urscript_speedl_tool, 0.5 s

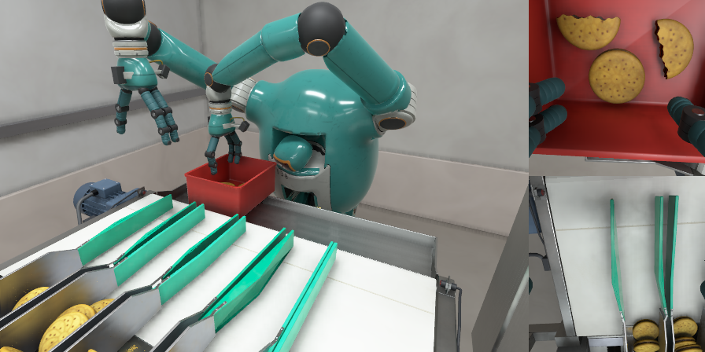R -253 172 627, 0 100 0, 88 0 -48, 126, tips 0 -75 146, 12 74 147, -12 74 147. L -115 317 816, 1 100 0, -48 0 -88, 78, tips 0 48 146, 12 -47 147, -12 -47 147. Camera 386, 0 40 92, 100 0 0

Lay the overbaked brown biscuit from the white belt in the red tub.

speedl(in_tool([0.000, 0.000, 0.000, 0.00, 0.00, 0.00]), a=5) # right
rq_move(0) # right
set_thumb([0.000, 0.000, 0.000]) # right
set_index([0.000, 0.000, 0.000]) # right
set_middle([0.000, 0.000, 0.000]) # right
speedl(in_tool([0.000, -0.001, -0.154, 0.00, 0.00, 0.00]), a=5) # left
rq_move(52) # left
set_thumb([0.000, 0.007, 0.000]) # left
set_index([0.000, -0.007, 0.000]) # left
set_middle([0.000, -0.007, 0.000]) # left
